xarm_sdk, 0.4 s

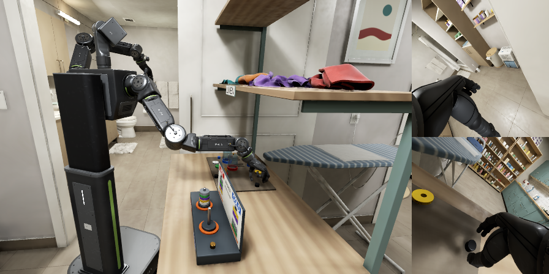R 119 -782 44, 0 0 -100, 14 -99 0, 42, tips 13 13 105, 20 67 105, 5 67 105, -8 34 55, -18 33 50. L 473 32 493, 0 0 -100, -100 0 0, 81, tips 13 10 103, 18 -89 104, 3 -90 105, -11 -90 102, -24 -88 86. Base. Camera -781 -802 493, 92 29 -27, 31 -95 2
right.set_servo_cartesian([119.1, -781.7, 44.2, 179.8, 0.0, 8.1])
right.set_gripper_position(443)
right.move_thumb(12.7, 12.6, 104.5)
right.move_index(19.6, 67.1, 105.4)
right.move_middle(4.8, 67.3, 105.0)
right.move_ring(-8.5, 34.0, 55.4)
right.move_little(-18.1, 32.9, 49.8)
left.set_servo_cartesian([473.2, 32.1, 492.5, 179.9, 0.1, -89.9])
left.set_gripper_position(850)
left.move_thumb(12.7, 10.3, 103.3)
left.move_index(17.7, -89.0, 104.3)
left.move_middle(3.3, -89.5, 105.2)
left.move_ring(-10.5, -90.1, 102.1)
left.move_little(-23.7, -87.9, 85.7)
base.move(0.0, 0.0, 0.0)

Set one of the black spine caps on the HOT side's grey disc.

right.set_servo_cartesian([119.5, -782.2, 21.6, 179.8, 0.0, 8.1])
right.set_gripper_position(370)
right.move_thumb(12.7, 16.8, 104.4)
right.move_index(19.6, 62.0, 105.3)
right.move_middle(4.8, 62.1, 105.1)
right.move_ring(-8.5, 32.9, 55.5)
right.move_little(-18.0, 32.1, 50.3)
left.set_servo_cartesian([473.4, 31.8, 492.4, 179.9, 0.1, -89.9])
base.move(-0.2, 0.0, 0.0)
